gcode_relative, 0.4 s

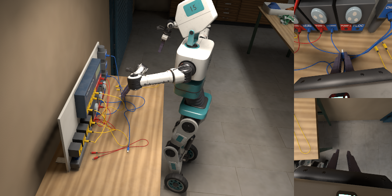R 415 -439 191, 25 2 -97, 10 -100 0, 32. L 486 192 90, 46 25 -85, 47 -88 -1, 12. Base. Camera -196 1679 1274, 25 -76 -59, -93 -35 6

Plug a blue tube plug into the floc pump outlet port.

T2 G91 G1 X78.6 Y-35.0 Z-12.3 A0.2 B0.0 C-9.7 S0.0
